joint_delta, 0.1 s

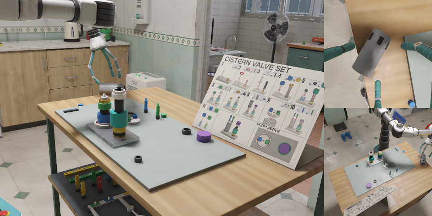R joints 87 22 -88 74 -113 94 18, 651 -105 893, 17 -27 -95, -84 -54 0, 109, tips 0 -61 200, 53 31 200, -53 30 200. Torso joints 347. Base. Camera -410 -1215 1240, 76 57 -31, 61 -80 3

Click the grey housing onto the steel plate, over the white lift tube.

R490496496497494493510494t500504500i496497500m504498500 B500500500
